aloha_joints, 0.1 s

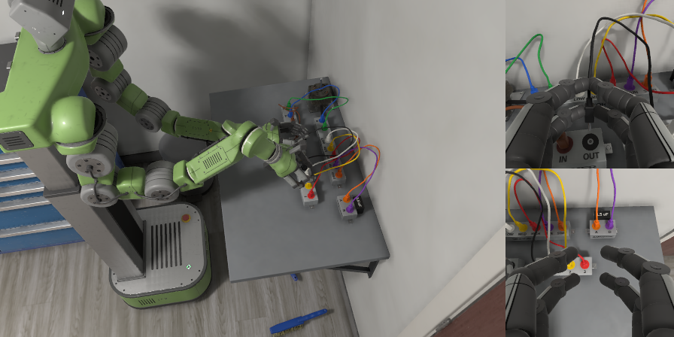R joints 4 -13 85 56 37 -110 122, 632 -225 195, 61 0 -79, 0 -100 0, 25, tips 18 -21 147, 18 20 146, -18 20 146, -18 -20 147. L joints -31 -12 50 63 -38 -44 144, 674 -20 105, 97 -4 -24, -7 -99 -13, 0, tips 18 4 147, 18 -6 147, -18 -11 146, -18 11 145. Torso joints 681. Base. Camera 440 -899 1246, 3 56 -82, 99 -14 -6
[-0.536, -0.201, 0.870, 1.100, -0.655, -0.765, 2.505, 0.00, 0.018, 0.004, 0.147, 0.018, -0.006, 0.147, -0.018, -0.011, 0.146, -0.018, 0.011, 0.145, 0.066, -0.222, 1.478, 0.978, 0.653, -1.912, 2.133, 0.20, 0.018, -0.021, 0.147, 0.018, 0.020, 0.146, -0.018, 0.020, 0.146, -0.018, -0.020, 0.147, 0.681, 0.000, 0.000, 0.000]

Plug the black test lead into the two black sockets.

[-0.534, -0.213, 0.847, 1.113, -0.678, -0.740, 2.543, 0.00, 0.019, -0.022, 0.131, 0.018, 0.028, 0.124, -0.018, 0.020, 0.128, -0.018, -0.020, 0.127, 0.066, -0.222, 1.478, 0.978, 0.652, -1.912, 2.133, 0.20, 0.018, -0.021, 0.147, 0.018, 0.020, 0.146, -0.018, 0.020, 0.146, -0.018, -0.020, 0.147, 0.681, 0.000, 0.000, 0.000]
